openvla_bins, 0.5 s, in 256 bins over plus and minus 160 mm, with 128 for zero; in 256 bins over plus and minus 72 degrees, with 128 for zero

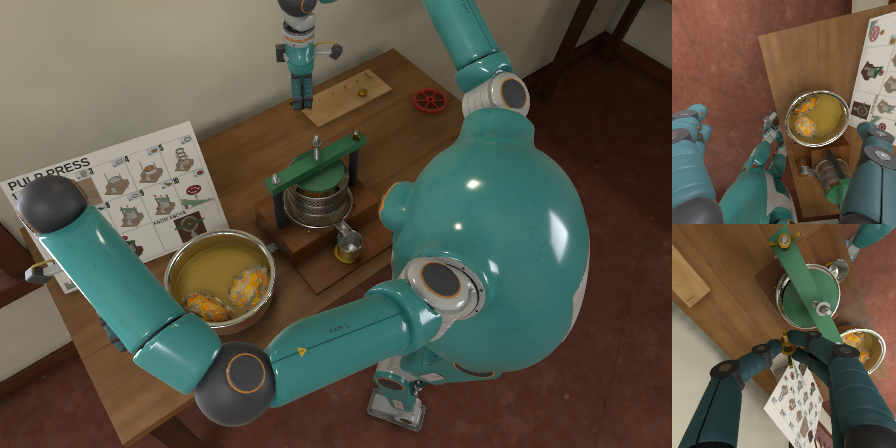R -73 -268 1061, -2 57 82, 12 82 -56, 7, tips 0 -10 145, 12 11 146, -12 16 146. L -338 109 778, -2 56 83, -38 -77 51, 126, tips 0 88 137, 12 -87 139, -12 -87 139. Base. Camera 1104, 2 -56 -83

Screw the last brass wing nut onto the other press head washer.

128 128 128 128 128 128 0 128 128 128 128 128 128 128 128 128 128 128 128 128 128 128 255 128 128 128 128 128 128 128 128 128 128 128 128
